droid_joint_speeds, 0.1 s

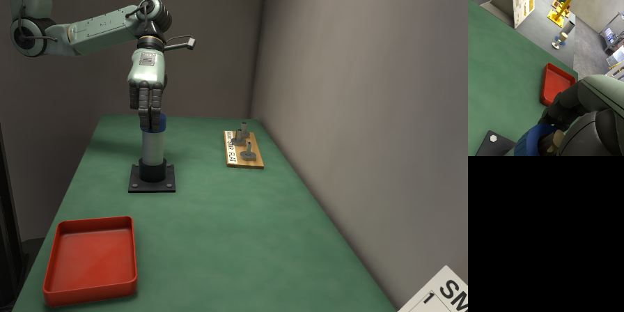R joints 30 -5 116 -37 -101 68, 347 -288 948, 0 0 -100, -32 -95 0, 53, tips 19 20 149, 31 91 150, 8 92 150, -13 49 72. Torso joints 783. Camera 208 -1134 1245, 36 84 -41, 93 -35 10

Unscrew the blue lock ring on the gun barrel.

[0.32, -0.32, 0.30, 0.55, 0.85, -1.32, 0.67, 0.000, 0.000, 0.000, 0.000, 0.000, 0.000, 0.000, 0.000, 0.000, 0.000, 0.002, -0.016, 0.000]
